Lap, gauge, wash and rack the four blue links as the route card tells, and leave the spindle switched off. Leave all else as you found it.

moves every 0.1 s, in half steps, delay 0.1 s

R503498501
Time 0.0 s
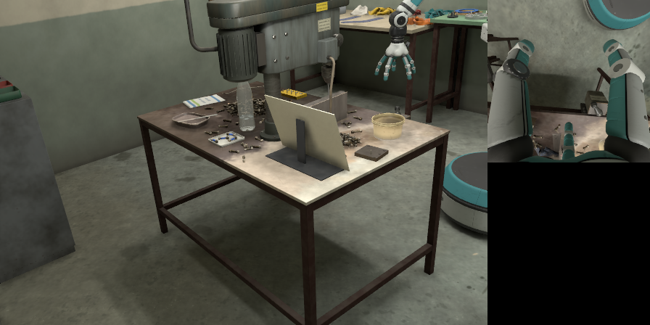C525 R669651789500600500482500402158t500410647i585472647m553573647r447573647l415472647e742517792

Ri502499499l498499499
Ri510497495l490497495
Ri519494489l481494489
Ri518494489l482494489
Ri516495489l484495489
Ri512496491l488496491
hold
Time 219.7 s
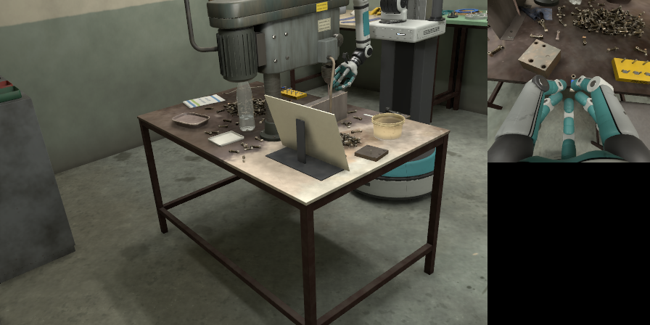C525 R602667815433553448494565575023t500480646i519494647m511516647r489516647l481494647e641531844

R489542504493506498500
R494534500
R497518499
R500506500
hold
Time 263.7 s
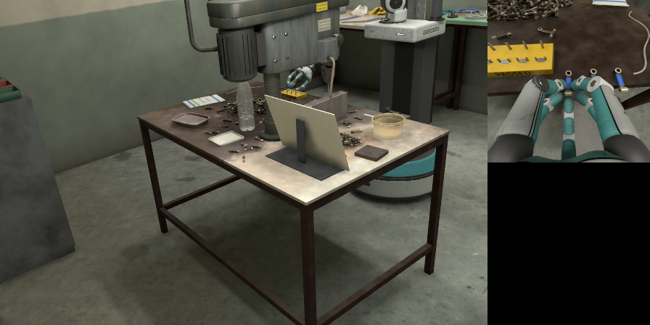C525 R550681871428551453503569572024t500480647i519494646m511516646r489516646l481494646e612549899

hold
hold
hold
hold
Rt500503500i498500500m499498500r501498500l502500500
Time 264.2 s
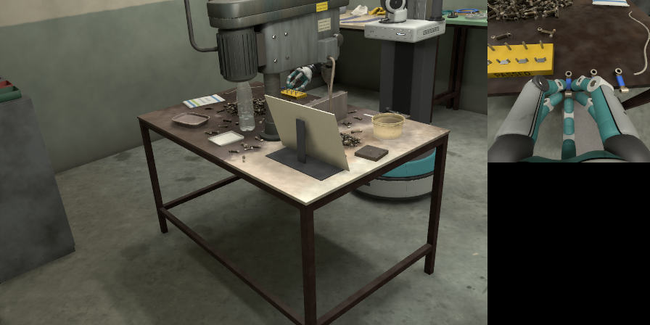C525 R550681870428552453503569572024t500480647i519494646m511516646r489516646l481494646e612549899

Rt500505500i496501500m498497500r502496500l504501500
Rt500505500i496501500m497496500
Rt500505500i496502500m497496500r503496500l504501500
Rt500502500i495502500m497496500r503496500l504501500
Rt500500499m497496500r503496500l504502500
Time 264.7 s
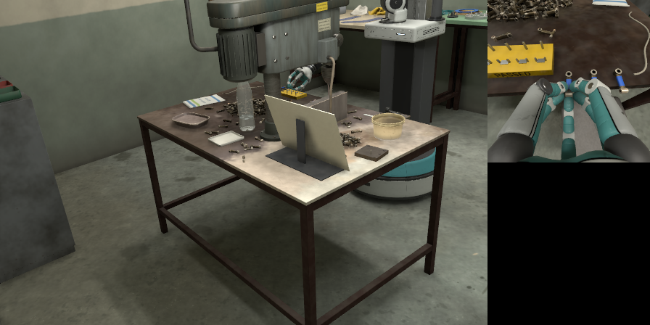C525 R550681870428551453503569572014t500485647i515495647m509512647r491512647l485495646e612549899

Rt500499499i500500499m497496500r503496500l505502500
Rm500500499r503496500l503501500
Rm500500499r504495499l500500499
Ri499500500m498498499r504494501l502501499
Rt500505498i492502497m493492496r505493495l509503496
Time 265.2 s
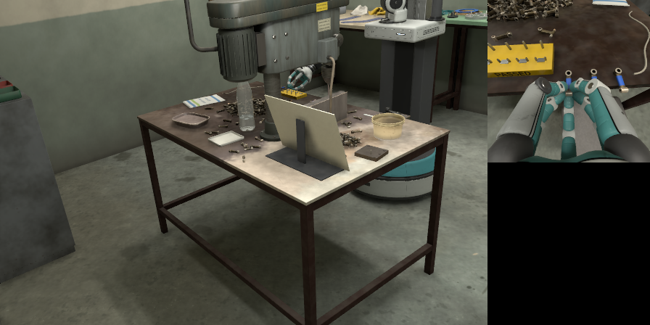C525 R550681871428552453503569572011t500484646i515495646m509511647r494508648l488496647e612549899

Rt500510495i485505492m489486491r509487489l516505491
Rt500514492i480507487m486482486r512483483l521507486
Rt500511494i483506489m487485488r511485486l519507488
Rt500511494i482506489m487485487l519507488
Ri482506488m486484486l519507487
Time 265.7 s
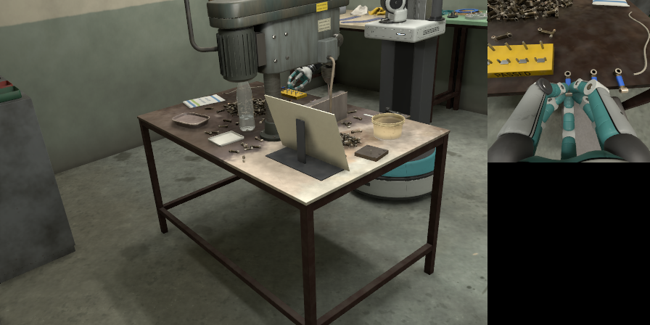C525 R550681870428551453503569572006t500487645i513496646m508508647r495507647l489496646e612549899

Rr511484487
Rr510484487
hold
hold
hold
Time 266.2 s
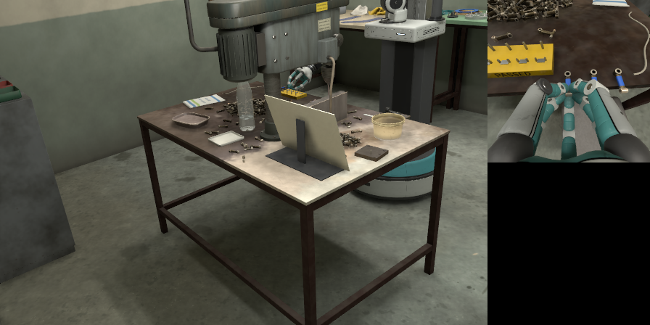C525 R550681870428551453503569572006t500487645i513496646m508508647r495508647l489496646e612549899

hold
hold
Ri482507488m485485486r509484488l520508486
hold
R503494501
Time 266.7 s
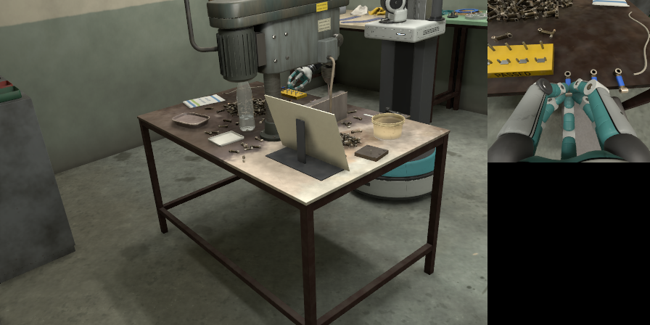C525 R550681870428551453503569572006t500487645i513496646m507508647r495508647l489496646e612549899

R503488501
R503476501t500509494i485506490m487487488r507487490l517508488
R503464503t500507496i488505492m489489491r506490493l514507491
R506454500
R508450493m489488490l515508490
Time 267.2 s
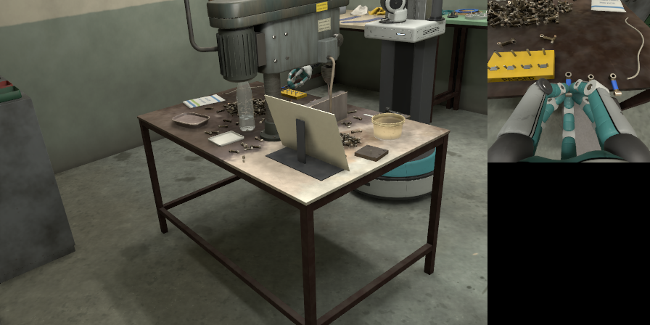C525 R551676871428552453503569572007t500487645i513497646m507509647r495508647l489496647e614544899

R515450476501498497500
R527454455
R536466433501498497500
R541482416502496495500
R544496407502496495500
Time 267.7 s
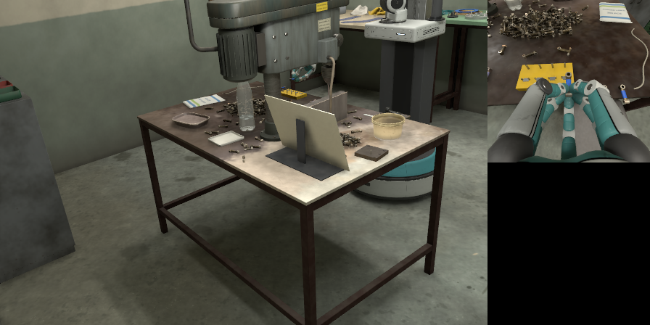C525 R557665859430554453504568573007t500487645i513497646m507509647r495508647l489496647e621532892

R547506404501496497500
R547506404499498498500i488504493m488487490r506489493l516509489
R547502404499498498500
R547494404501498497500
R547490404
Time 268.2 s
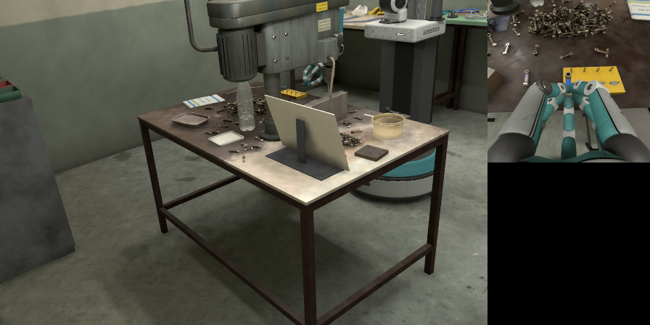C525 R570666832433557452504567574007t500487645i513497646m507509647r494508647l489497647e626530870

R549488403
R549488403499498498500
R547488404
R546488404
R546488404499500498500
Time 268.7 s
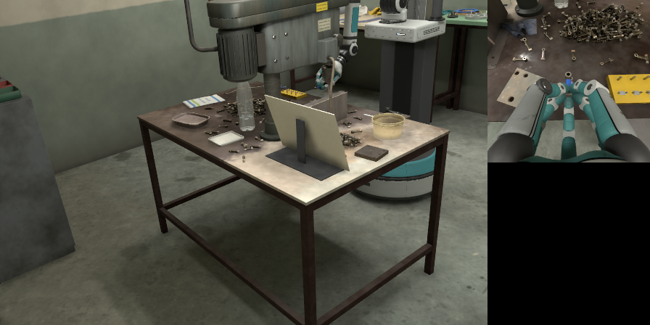C525 R582663807434558452504567574007t500487645i513497646m507509647r494508647l489497647e639527851

R546488404
R546490406499498498500
R547494408
R540504412501498496500
R534522419501496496500t499506497m488487489l516510489
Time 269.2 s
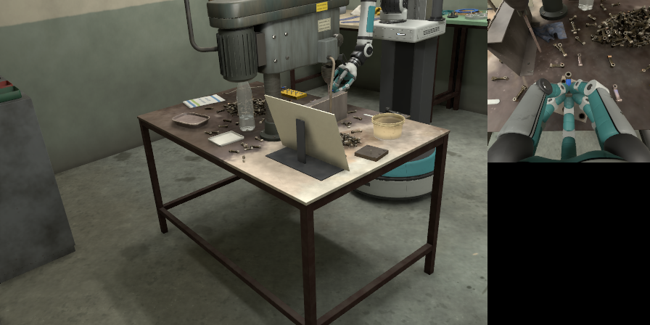C525 R596661778436559451505567574007t500487645i513497646m507509647r494508647l489497647e654528837

R517530433501496496500
R497528446m487486488r507488492l517510488
R480516458499498498500t499508495i486505491m486484486r508487490l519511486
R469506466t499506496i488504492m487486488r507488491l517510487
R469498477t499508496i486505491m486485487r508487491l519511486
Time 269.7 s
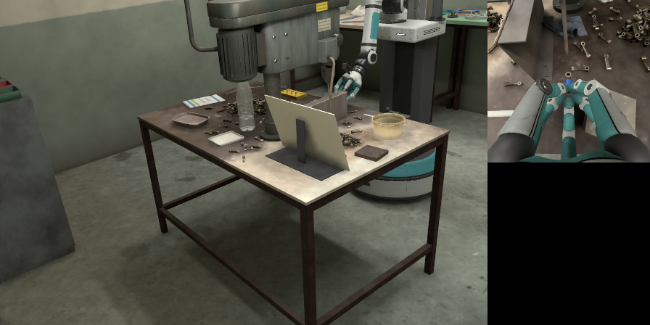C525 R596668761438561450505566575007t500487645i512497646m507509646r495508647l489497647e656536828

R476496485t499505497i489504493m488487489r507489492l516510488
R487496494t499505497
Rt499505497r507488492
Rt499505497m487487489l516509489
hold
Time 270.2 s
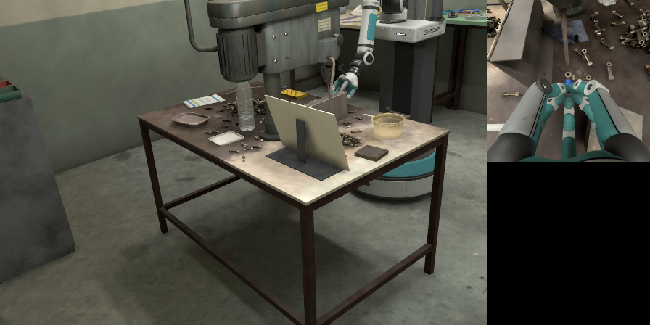C525 R592668758439561450505566575007t500487645i512497645m507509647r495508647l489497646e654538828

hold
hold
hold
R499498504t499505497i490505494
hold
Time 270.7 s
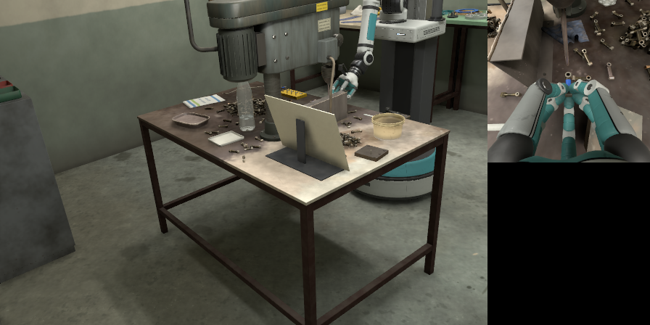C525 R592668758439561450505566575007t500487645i512497645m507509647r495508647l489497646e654538828

hold
hold
hold
hold
hold
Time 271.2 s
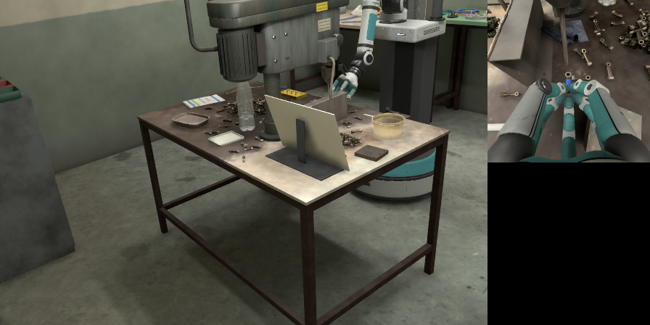C525 R592668758439561450505566575007t500487645i513497646m507509647r495508647l489497646e654538828

Rt499505498l517509489
hold
Rt499505497
Rt499505497l517509488
Rt499505497
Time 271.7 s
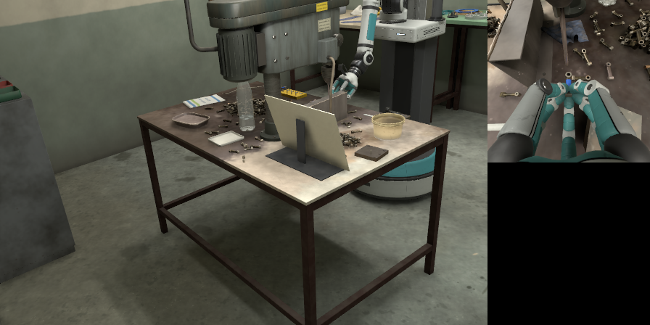C525 R592668758439561450505566575007t500487645i513497646m507509647r494508647l489497647e654538828

Rt499505497
Rt499505497
Rt499505497
Rt499505497
Rt499505497
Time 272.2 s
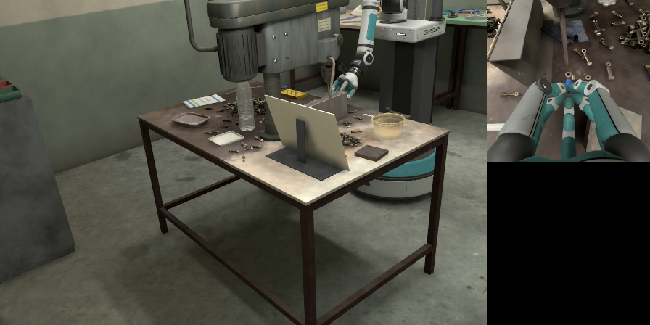C525 R592668758439561450505566575007t500487645i513497646m507509647r494508647l489497647e654538828

Rt498505497
Rt498505498
Rt498505498
Rt498505497
Rt498505497
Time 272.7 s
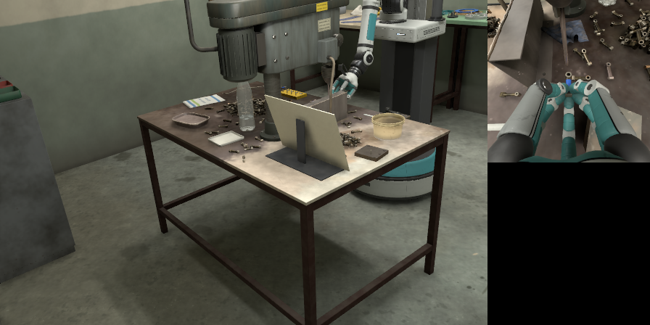C525 R592668758439561450505566575007t500487645i513497646m507509647r494508647l489497647e654538828

R498498501t498505497
R494498496501498504500t498505497
R489496493502498506500t498505497
R489494491502498506500t498505497
R489492493501496504500t498505497
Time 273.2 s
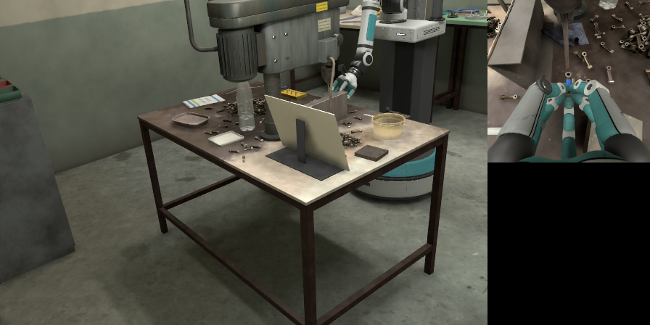C525 R590668757437560450503565576007t500487645i513497646m507509647r494508647l489497647e654539828

R495486498t498505498
R498482501t498505498
R501482502t498505497
R501484502t498505497
R501486502t498505497m487486488
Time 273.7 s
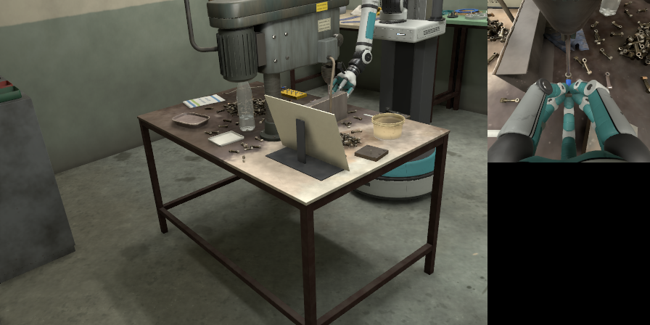C525 R589665756438560450501565576007t500487645i512497646m507509647r494508647l489497647e654538829

R501490502t498505497
R501492502t498505497
Rt498505497
Rt498505498
Rt498505498
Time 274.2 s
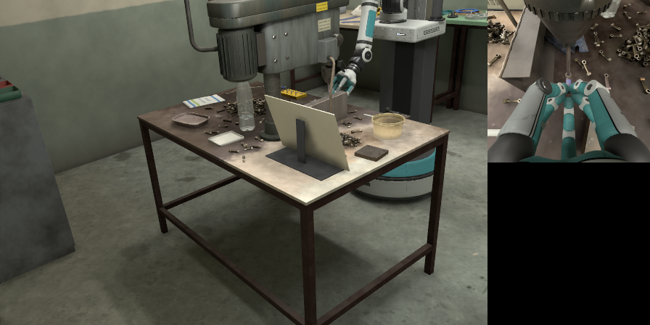C525 R589663755438560450501565576007t500487645i513497646m507509646r494508647l489497647e654536829

Rt498505497
Rt498505497
Rt498505497
Rt498505498
Rt498505498
